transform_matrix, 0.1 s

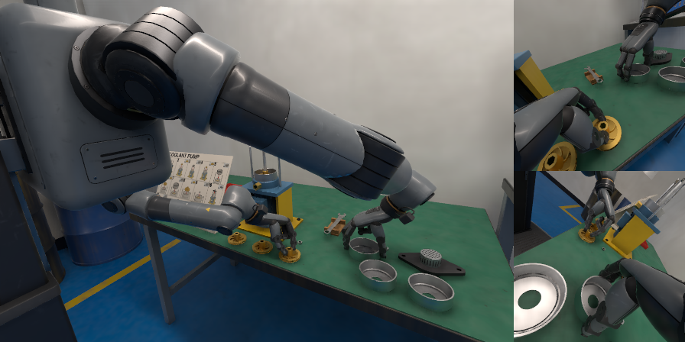R 561 -340 27, 0 0 -100, -3 100 0, 79, tips 16 -1 125, 28 94 125, 6 94 125, -14 42 57. L 444 -151 27, -4 -40 -92, -100 9 0, 6, tips 17 -31 123, 25 -61 125, 6 -45 63, -14 -43 56. Base. Camera -94 -499 456, 74 61 -27, 62 -78 -8
right matrix: -0.999 -0.033 -0.003 0.561 -0.033 0.999 0.004 -0.340 0.003 0.004 -1.000 0.027; gripper: 0.079; thumb: 0.016 -0.001 0.125; index: 0.028 0.094 0.125; middle: 0.006 0.094 0.125; ring: -0.014 0.042 0.057
left matrix: -0.084 -0.996 -0.037 0.444 -0.912 0.092 -0.399 -0.151 0.401 0.000 -0.916 0.027; gripper: 0.006; thumb: 0.017 -0.031 0.123; index: 0.025 -0.061 0.125; middle: 0.006 -0.045 0.063; ring: -0.014 -0.043 0.056
base: 0.000 0.000 0.000

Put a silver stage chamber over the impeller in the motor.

right matrix: -1.000 -0.007 -0.003 0.560 -0.007 1.000 0.004 -0.340 0.003 0.004 -1.000 0.048; gripper: 0.064; thumb: 0.017 0.008 0.126; index: 0.028 0.090 0.126; middle: 0.006 0.088 0.125; ring: -0.013 0.042 0.057
left matrix: -0.084 -0.996 -0.036 0.444 -0.912 0.092 -0.399 -0.151 0.401 0.000 -0.916 0.027; gripper: 0.000; thumb: 0.020 -0.043 0.120; index: 0.024 -0.048 0.120; ring: -0.013 -0.043 0.057
